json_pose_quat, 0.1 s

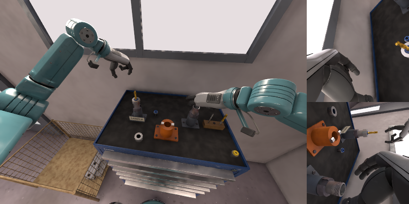R 463 -185 175, 62 -17 -76, 29 96 3, 57, tips 15 11 125, 21 83 126, 5 83 125. L 604 179 242, 32 19 -93, -51 86 0, 34, tips 15 -13 124, 15 -81 125, 6 -43 74. Base. Camera 130 3 479, 75 3 -66, 4 -100 0
{"right": {"position": [0.463, -0.185, 0.175], "rotation": [0.342, 0.145, 0.928, -0.036], "gripper": 0.057, "thumb": [0.015, 0.011, 0.125], "index": [0.021, 0.083, 0.126], "middle": [0.005, 0.083, 0.125]}, "left": {"position": [0.604, 0.179, 0.242], "rotation": [0.180, -0.262, 0.947, 0.048], "gripper": 0.034, "thumb": [0.015, -0.013, 0.124], "index": [0.015, -0.081, 0.125], "middle": [0.006, -0.043, 0.074]}, "base": [0.000, 0.000, 0.000]}

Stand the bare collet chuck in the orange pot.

{"right": {"position": [0.468, -0.185, 0.174], "rotation": [0.306, 0.190, 0.932, -0.041], "gripper": 0.053, "thumb": [0.015, 0.012, 0.125], "index": [0.021, 0.082, 0.126]}, "left": {"position": [0.588, 0.128, 0.243], "rotation": [0.181, -0.249, 0.950, 0.046], "middle": [0.006, -0.043, 0.075]}}
